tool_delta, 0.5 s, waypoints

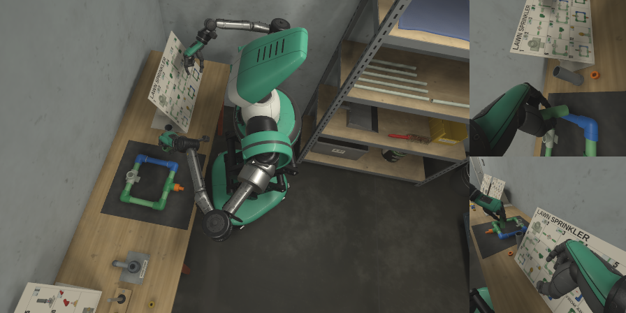R -123 1087 959, 11 86 -50, -94 -8 -34, 29, tips 15 16 124, 15 77 126, 6 44 74, -10 40 66, -22 39 59. L -221 1153 570, -36 92 -15, 50 6 -86, 9, tips 16 -30 124, 15 -65 125, 7 -45 63, -10 -43 56, -22 -42 51. Base. Camera 1305, 6 90 42, 100 -7 0

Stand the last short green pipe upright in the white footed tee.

R500500500500500500501t500500500i500500500m499500500r500500500l500500500 L347490567508461521491t501489497i501511497m500500500r500500500l500500500
